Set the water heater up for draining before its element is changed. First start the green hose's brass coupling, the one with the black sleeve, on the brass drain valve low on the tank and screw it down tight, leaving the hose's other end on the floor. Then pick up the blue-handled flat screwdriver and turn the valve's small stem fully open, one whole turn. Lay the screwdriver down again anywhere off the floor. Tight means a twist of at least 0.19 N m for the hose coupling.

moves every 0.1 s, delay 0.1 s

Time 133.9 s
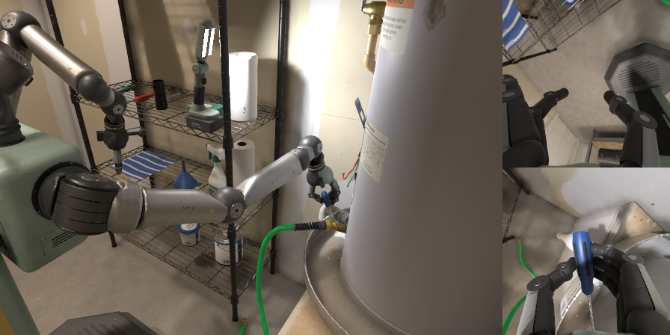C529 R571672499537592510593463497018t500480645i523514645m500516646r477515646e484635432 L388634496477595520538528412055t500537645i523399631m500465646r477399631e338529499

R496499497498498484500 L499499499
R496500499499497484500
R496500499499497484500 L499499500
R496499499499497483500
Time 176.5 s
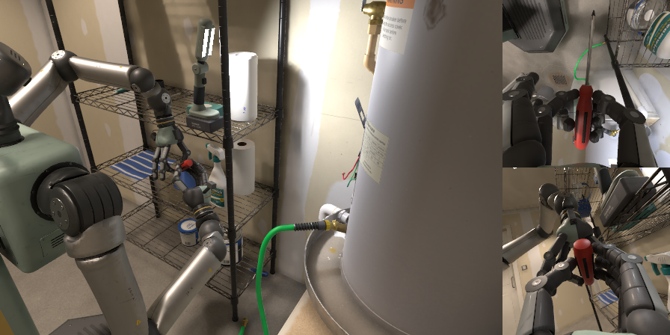C529 R448633486459443571573526563027t500476645i523515647m500521646r477520647e438683367 L440639494519595477565505576018t500519644i523423645m500482646r477422645e351559522

Rt500529487i500486494m500484495r500484495 Lt500471485m500540477
R499499500501500500500t500529485i500484493m500484494r500483494
Rm500483494
Rt500528486r500483494
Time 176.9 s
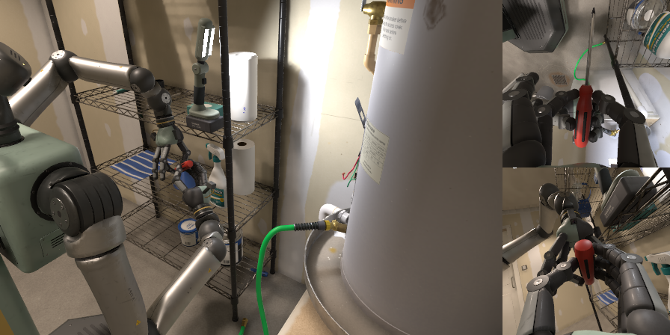C529 R448633486459443571573526563021t500480644i523514646m500519646r477518646e437683367 L440639494519595477565505576019t500518644i523423645m500482646r477422645e351559522

R499499500500500500500
R499501500 L499501499
R499505499e501507501 L499505499e501504498
R499510499e501513501 L499511499e501510498
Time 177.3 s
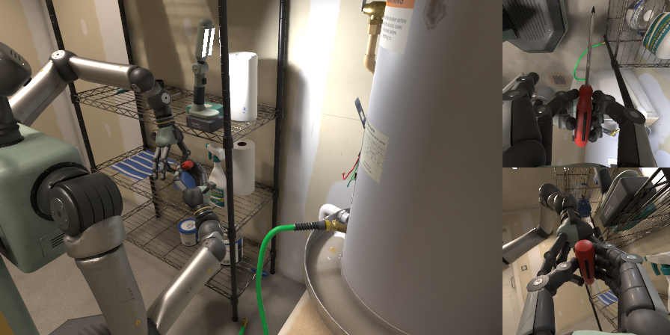C529 R448633486459443571573526563021t500481644i523514646m500519646r477518646e437683367 L440639494519595477565505576019t500518644i523423645m500482646r477422645e351559522

R499514500e501517502 L499515500e500516499
R499517500e501519502 L499517500499500500500e501519500
R499522500e501521501 L499522500e501523501
R499526500e501521501 L499526499e502525502
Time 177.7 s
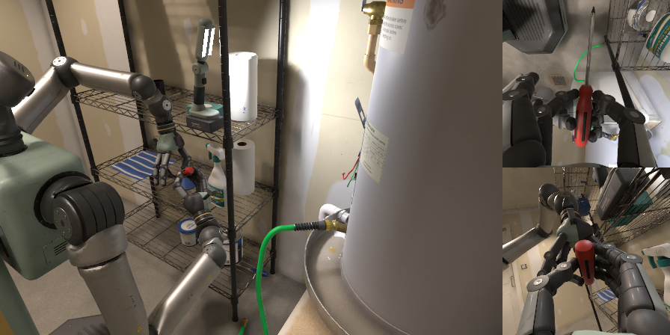C529 R448640486459443571573526563021t500481644i523514646m500519646r477518646e437689367 L440646494519595477565505576019t500518643i523423645m500482646r477422645e351565521

R499525500e501521501 L499525499e501525502
R499520500e501521501 L499521499e501522501
R499519500e501521501 L499519499e501521500
R499519499e501521501 L499519499e501521500
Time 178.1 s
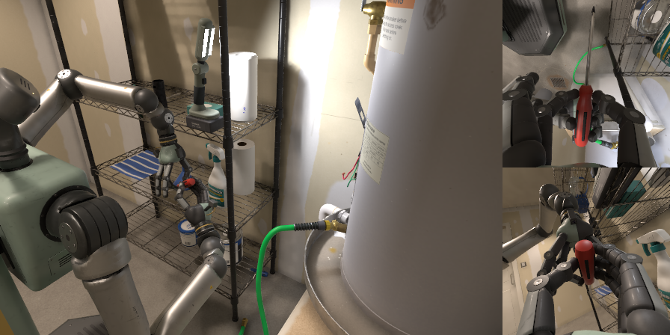C529 R448651486459443571573527563021t500481644i523514646m500519646r477518646e437698367 L440656494519595477565506576019t500518643i523423645m500482646r477422645e351575522

R499519500e501521501 L499519500e501521500
R499519500e501521502 L499519500e501522500
R499519500e501521502 L499519500e501522500
R499520500e501521501 L499520499e501521500
